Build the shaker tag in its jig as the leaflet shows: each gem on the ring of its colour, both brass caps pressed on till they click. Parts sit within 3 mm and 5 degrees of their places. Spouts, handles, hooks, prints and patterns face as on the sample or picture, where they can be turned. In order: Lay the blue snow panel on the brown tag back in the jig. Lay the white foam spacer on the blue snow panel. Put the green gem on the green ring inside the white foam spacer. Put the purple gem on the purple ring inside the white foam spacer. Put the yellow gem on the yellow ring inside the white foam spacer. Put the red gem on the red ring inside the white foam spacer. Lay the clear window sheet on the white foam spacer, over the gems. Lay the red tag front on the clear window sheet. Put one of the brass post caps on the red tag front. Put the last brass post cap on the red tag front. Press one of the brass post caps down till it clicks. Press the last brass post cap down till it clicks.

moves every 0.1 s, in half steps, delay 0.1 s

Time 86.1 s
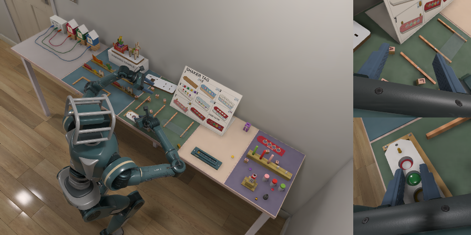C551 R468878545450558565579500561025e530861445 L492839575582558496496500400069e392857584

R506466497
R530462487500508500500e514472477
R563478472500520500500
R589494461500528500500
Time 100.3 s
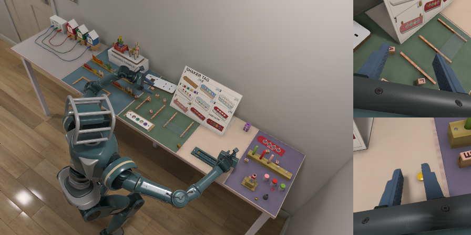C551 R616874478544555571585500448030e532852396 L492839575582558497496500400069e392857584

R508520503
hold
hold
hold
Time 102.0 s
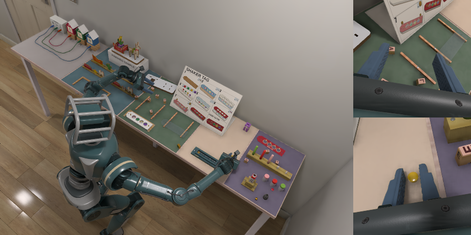C551 R619881480545555570584500446020e532855400 L492839575582558496496500400069e392857584

R500500500500500500497
hold
R500500500500500500497
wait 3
R498478500
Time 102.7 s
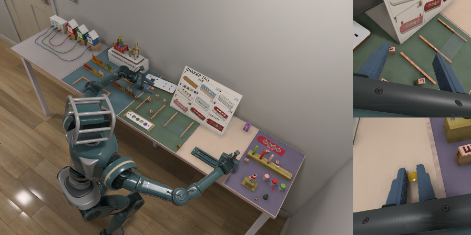C551 R619881480545555570584500446016e532855400 L492839575582558496496500400069e392857584

R494456503
R471456511500494500500
R443472522498486500500
R420486532498482500500
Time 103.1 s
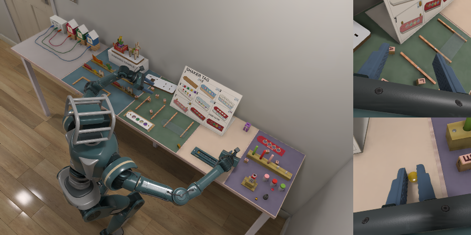C551 R616874481544555571585500448016e532853398 L492839575582558496496499400069e392857584

R406494536500480500500
R399498540502478500500
R399496540502478500500
R399496540500478500500e494490481
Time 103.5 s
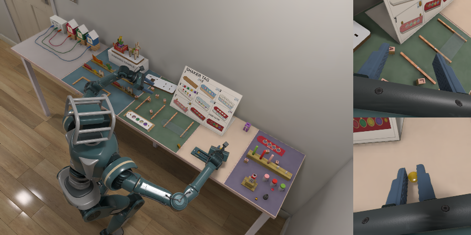C551 R597872489533555577592499461016e530852391 L492839575582558496496499400069e392857584

R397496539500478500500
R397496539500476500500
R399498538500476500500
R397498539500478502500
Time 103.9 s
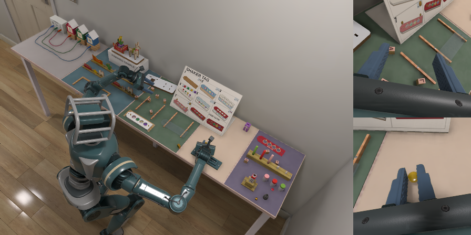C551 R574871497520555581597499477016e529851388 L492839575582558496496499400069e392857584

R397498539500478502500
R398498537500478500500
R399496538500478500500
R399496538500478500500
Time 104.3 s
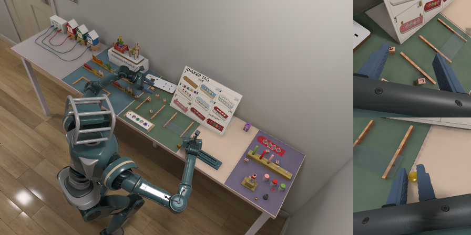C551 R552871506506555583600499493016e529852389 L492839575582558496496500400069e392857584

R398496537500478500500
R398496537500478500500
R398498537500478500500e512504541
R398498537500476500500e513502548
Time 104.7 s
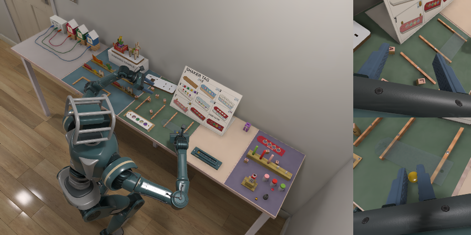C551 R529870514492555583600499510016e532854396 L492839575582558497496500400069e392857584

R399496538500478500500e512504554
R399496538500478502500e512506560
R400494536500478500500
R400498534500478500500
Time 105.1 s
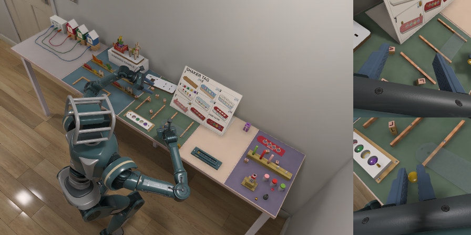C551 R507869523478555580596499527016e534854408 L492839575582558497496500400069e392857584

R404498534500480500500
R416496529500482500500
R433496523500486500500
R454500515500490502500
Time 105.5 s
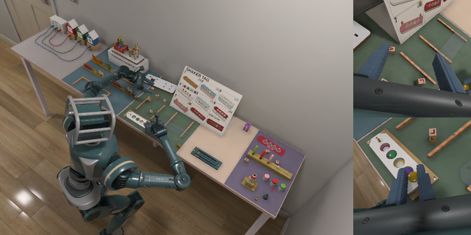C551 R486869530466556576591499541016e535856423 L492839575582558497496500400069e392858584

R471500511502492502500
R485500506
R494500501
hold
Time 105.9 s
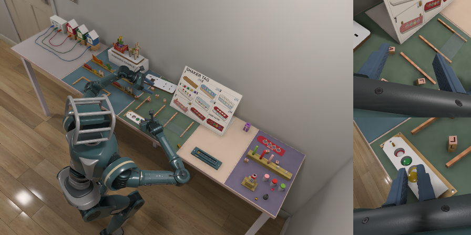C551 R479868533461555574589500546016e534857429 L492839575582558496496500400069e392858584

hold
hold
R492510515
R485522531
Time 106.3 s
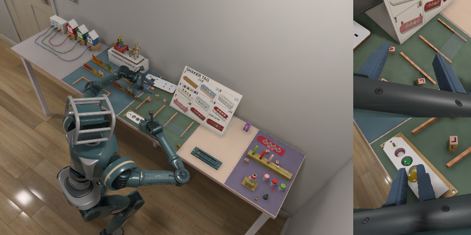C551 R479869533461555574589499546016e534857429 L492839574582558496496500400069e392858584

R483526532
R485526527
R490522519
R495520510
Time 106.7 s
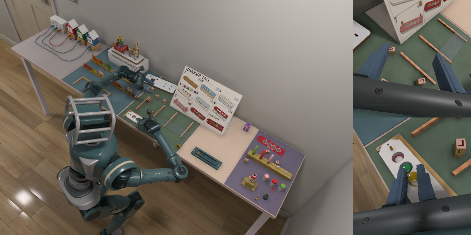C551 R475874540461555574589500546016e533860435 L492839575581558497496500400069e392858584

R500518504
R500516500
R500510500
hold
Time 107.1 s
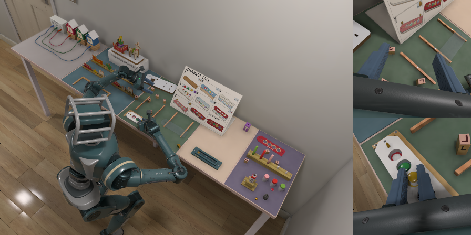C551 R475878540461555574589500546016e532862436 L492839575582558496496500400069e392858584

hold
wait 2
R500500500500500498509
hold
hold
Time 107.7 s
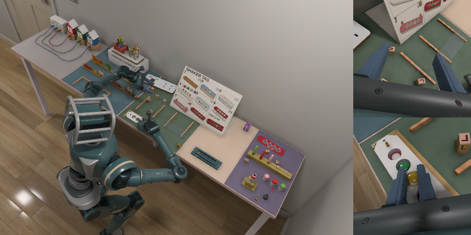C551 R475878541462555574589499546021e532862436 L492839575582558496496500400069e392858584

hold
R500488498
R500468498
R510452485498504500505e509466493
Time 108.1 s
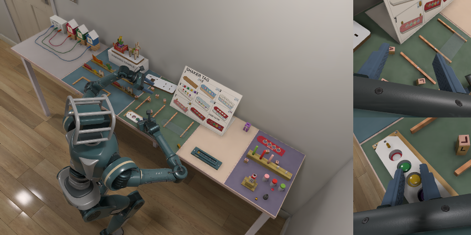C551 R475876540462555574589499546025e532862436 L492839575582558496496500400069e392858584

R524448464498510500500e513462469
R536448443500514500500e516468439
R544454430500518500500e514472423
R550468423498520500500e510476409
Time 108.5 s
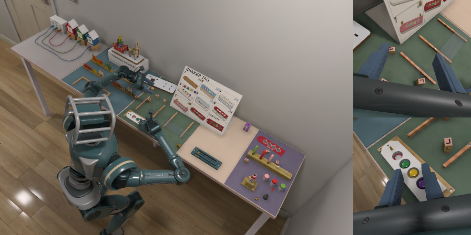C551 R481865531468555577592499539030e535855429 L492839575582558496496499400069e392857584

R553486419498520500500
R553500419498520500500
R553510419498520500500
R546518426498518500500
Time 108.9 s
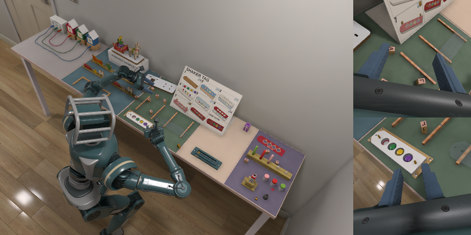C551 R492862513481556580597499524030e535851408 L492839575582558496496499400069e392857584

R539520440498514500500
R529516457498510500500
R519512472498506500500
R510508485500504500500
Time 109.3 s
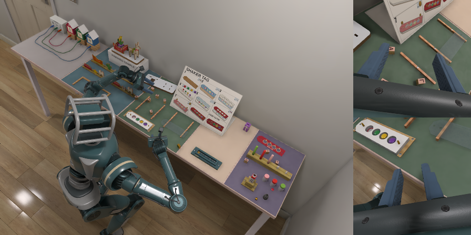C551 R499866501489557581599499514030e529850388 L492839575582558496496499400069e392857584

R505504494
hold
R500500500
hold
B500499500
B502497499
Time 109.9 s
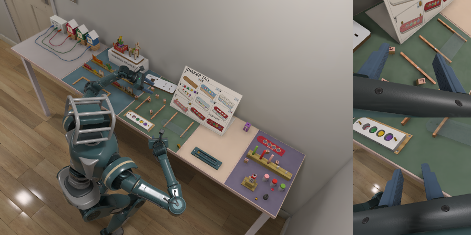C551 R500867500490557581599499513030e528850385 L492839575582558497496500400069e392857584

B504494498
B505491497
B507489497
B509486496
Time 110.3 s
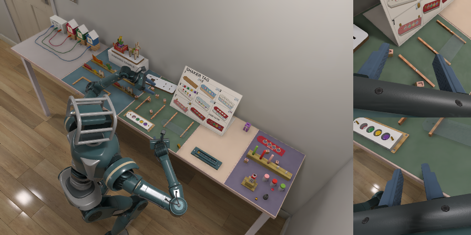C551 R503867498490557581599499512030e530850384 L495839573582558496495499400069e395857583

B511483495
B513480494
B515478493
B516476492
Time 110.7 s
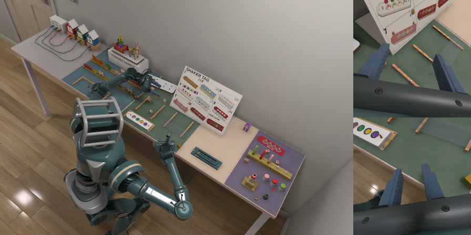C551 R512867494492557581599499511030e537850379 L505839569581558495494500400069e405857581

B517474491
B518471491
B519469490
B521467490
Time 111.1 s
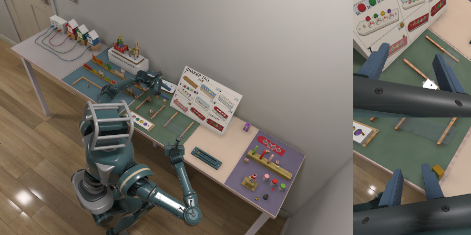C551 R526867487494557582600499508030e548850372 L521839563581558493491499400069e421857577

B522466489
B523465489
B523464489
B524463488
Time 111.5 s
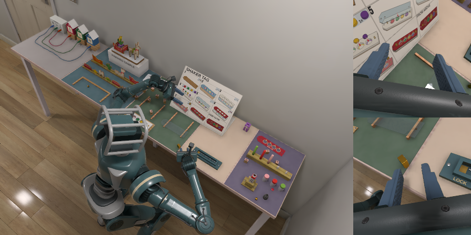C551 R544867478497557582600499505030e562850362 L542839553581558490488500401069e442857571

B525461488
B525461488
B525461488
B525461487
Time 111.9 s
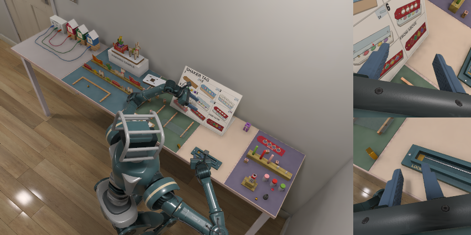C551 R564867467499557582600499501030e578850350 L564839542581558487484500401069e466857563

B525460487
B525461488
B524462488
B524463488
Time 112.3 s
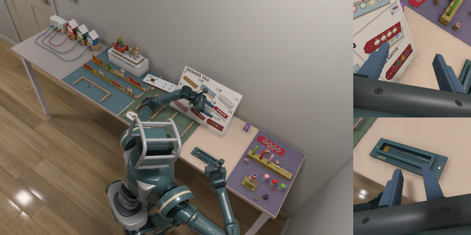C551 R584867454503557582600499497030e593850337 L587839529580558484481500402069e489857554

B523463489
B523464489
B522466489
B521468490
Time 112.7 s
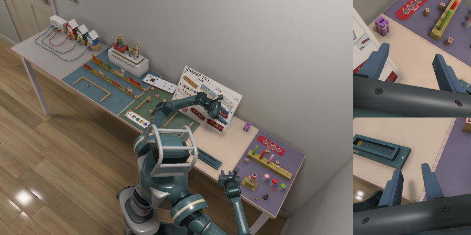C551 R602867442506557582600499494030e607850324 L608839517579558481477500403069e511857545

B520469490
B518471491
B517473492
B516475492
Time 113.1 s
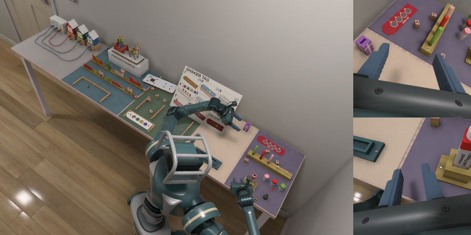C551 R617867431508557582600499491030e618850313 L625839506579558479474500403069e529857537

B514478493
B513481494
B511483495
B509486495
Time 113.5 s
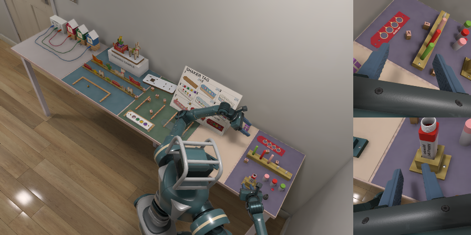C551 R627867423510557581599499489030e627850305 L637839497578558477472500404069e542857531

B507489496
B506491497
B504494498
hold
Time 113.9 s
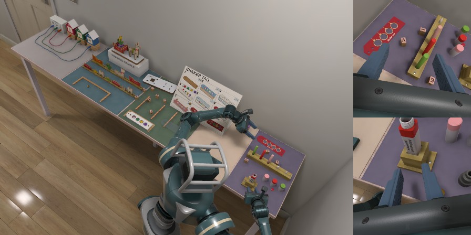C551 R633867418511557581599499488030e631850301 L644839493578558476471500404069e549857528

hold
hold
hold
L504500498
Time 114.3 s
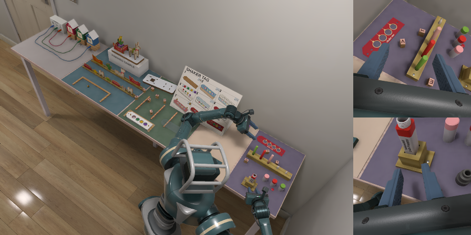C551 R633867418511557581599499487030e631850300 L645839492578558476471500404069e550857527

L523502496501504506500
L545504493504506515500
L567516493508508521500
L581528498510510523500
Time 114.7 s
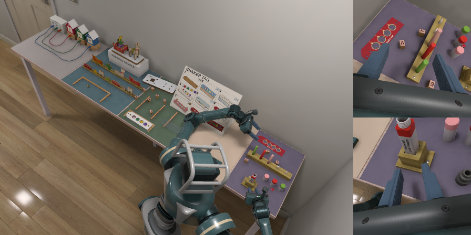C551 R633867418511557581599499487030e631850300 L650840491574562475468499405069e556855525

L581546511508510521500
L576560522506508517500
L565572533507504513500
L554578540505502507500
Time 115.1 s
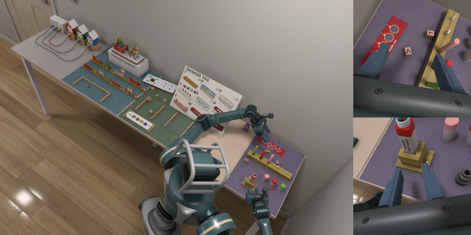C551 R633867418511557581599499487030e631850300 L667849493561575474461499408069e572850517

L550582541504502504500
L548582539502502504500
L541570528502502504500
L530560517
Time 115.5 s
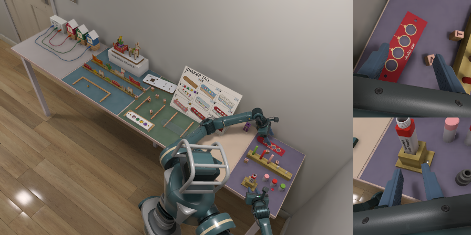C551 R633867418511557581599499487030e631850300 L678867501557578474459499409069e578852511

L519542508502500500500
L510530501
L504514498
hold
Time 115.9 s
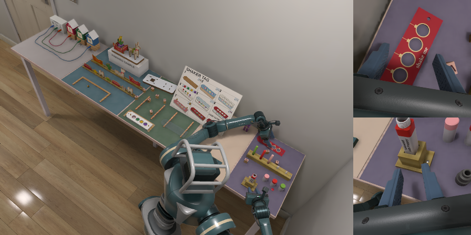C551 R633867418511557581599499487030e631850300 L683877503555579474459499409069e581854508

hold
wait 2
L504508498
L506516499
L506520497
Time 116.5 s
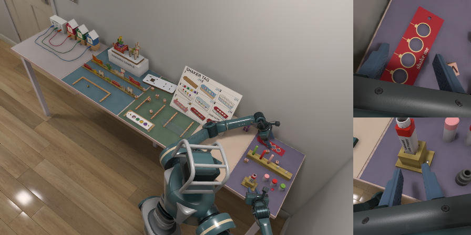C551 R633867418511557581599499487030e631850300 L684878503555579475459500409069e581855508

L506518497
L506516499
L504514498
L502508498
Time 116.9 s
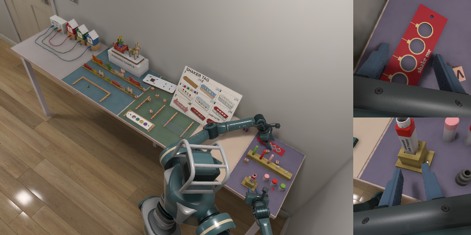C551 R633867418511557581599499487030e631850300 L685882503555579475459500409069e582856506

hold
L500500500500500500497
L500500500500500500496
hold
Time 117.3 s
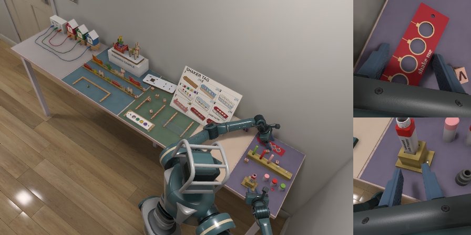C551 R633867418511557581599499487030e631850300 L685883503555579475459500409066e582856506

L502500500500500500497
hold
L500500500500500500497
hold
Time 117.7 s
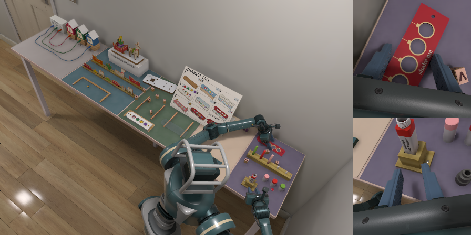C551 R633867418511557581599499487030e631850300 L685883503555579475459499409062e583856506

L500500500500500500497
hold
L500500500500500500497
L500500500
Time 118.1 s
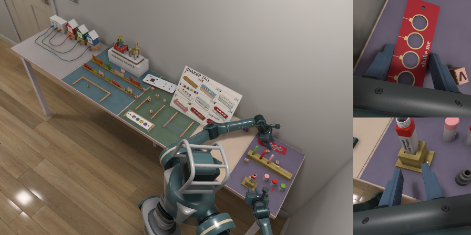C551 R633867418511557581599499487030e631850300 L685883503555579475459499409055e582856506

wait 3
R522500502500508500500 L500476500
R548500507498518500500 L498450498
R567500509498526502500 L485436494
R583500511498532502500 L469432493
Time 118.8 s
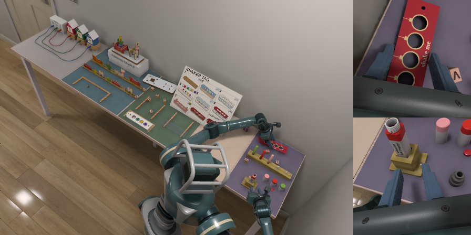C551 R638867419516558580598499481030e632850302 L685877502555579474459500409055e583853506

R590500509498534500500 L451422489
R590500509496534500500 L437416483e468488533
R576504508498530502500 L434416481
R560508506498526502500 L434416481
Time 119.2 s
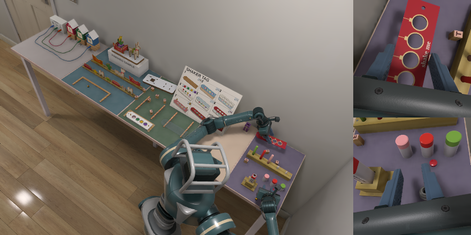C551 R657867421535560573591499458030e637852308 L675861500556579475459500409055e577850513

R536516504498516500500 L432416481
R516520502 L431416483
R504514500 L432414481
L436418481
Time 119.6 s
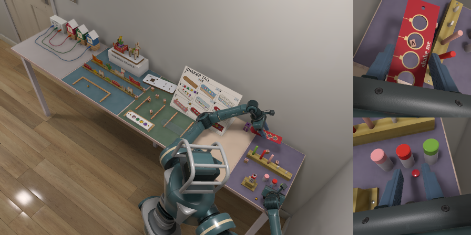C551 R666870422543561567585499447030e639854312 L660842496556579475459500409055e571845518

L443428484
L453442487
L467458490
L481474494
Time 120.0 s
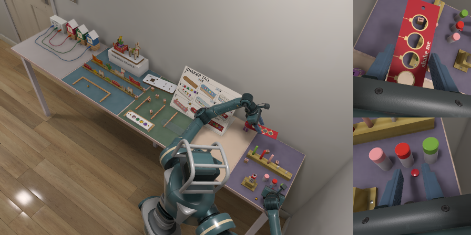C551 R666870422543560567585499447030e639854312 L648826492556579475459500409055e568837520

L490488499
hold
hold
hold
